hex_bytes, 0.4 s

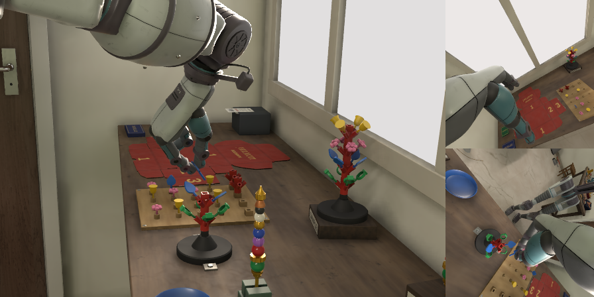R -46 304 975, 26 85 46, -90 38 -20, 0, tips 21 50 153, 25 68 155, 9 56 79. L -212 -73 1424, 0 100 0, -97 0 -24, 119, tips 22 14 152, 30 -130 154, 6 -130 154. Camera 463, 1 27 96, 100 -2 0

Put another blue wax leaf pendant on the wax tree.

99188E6B27B665C4BBFFF80E8098038008008008008008008017FF800800800800000800800800800800800800800800
